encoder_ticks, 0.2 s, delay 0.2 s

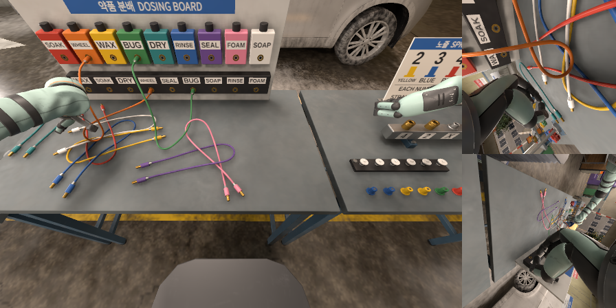R joints 22 71 20 116 127 -94 -65, 475 -347 1076, 80 -1 -60, -19 94 -27, 0, tips 15 31 90, 16 48 92, 5 37 63. L joints 71 76 -72 83 73 -101 56, 541 549 922, -39 70 -59, -92 -28 27, 0, tips 14 -31 91, 15 -47 92, 5 -36 63. Torso joints 215. Base. Head 0 45. Camera 155 0 1328, 58 0 -81, 0 -100 0
2302,2857,2277,3366,3494,983,1311,0,15,31,90,16,48,92,5,37,63,2856,2918,1230,2994,2882,900,2680,0,14,-31,91,15,-47,92,5,-36,63,215,0,0,2048,2048,2560

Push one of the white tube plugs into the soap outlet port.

2301,2857,2278,3367,3495,983,1311,0,15,31,90,15,48,92,5,37,63,2831,2862,1219,2886,2885,892,2734,0,14,-31,90,15,-47,92,5,-36,63,215,0,0,2048,2048,2560
